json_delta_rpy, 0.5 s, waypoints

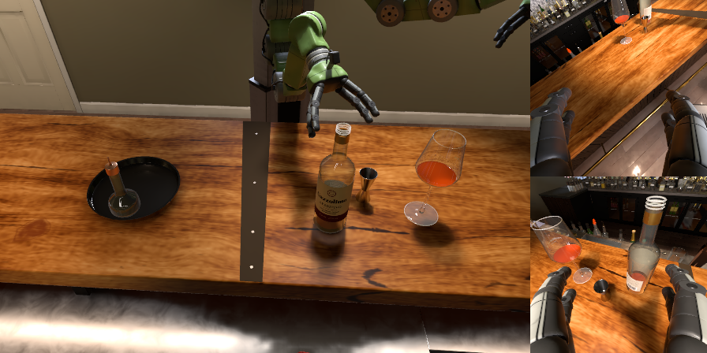R 560 -442 1315, 80 -30 -52, -37 -93 -2, 126, tips 18 -74 147, 18 74 147, -18 74 147, -18 -74 147. L 672 225 1345, 27 -75 -60, -95 -12 -28, 126, tips 18 74 147, 18 -74 147, -18 -74 147, -18 74 147. Camera 1018 -1071 1851, -56 48 -68, 66 75 -1

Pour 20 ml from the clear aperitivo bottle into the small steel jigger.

{"right": {"position": {"x": -13.7, "y": -38.0, "z": -8.4}, "rotation": {"roll": -2.1, "pitch": -1.2, "yaw": -9.5}, "thumb": {"thumb_x": 0.0, "thumb_y": 0.1, "thumb_z": 0.0}, "index": {"index_x": 0.0, "index_y": -0.1, "index_z": 0.0}, "middle": {"middle_x": 0.0, "middle_y": -0.1, "middle_z": 0.0}, "ring": {"ring_x": 0.0, "ring_y": 0.1, "ring_z": 0.0}}, "left": {"position": {"x": 0.1, "y": 0.0, "z": 0.0}}}
